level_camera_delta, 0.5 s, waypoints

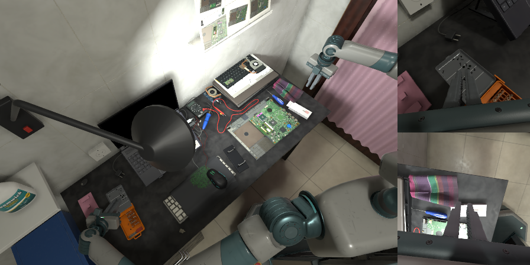R 539 983 790, 0 100 0, 64 0 -77, 13. L -449 1108 226, 3 71 70, 100 -1 -3, 8. Base. Camera 1131, -5 88 47, 100 5 0

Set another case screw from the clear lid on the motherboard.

R500500500500500500500 L499505500501501501501 B500500500
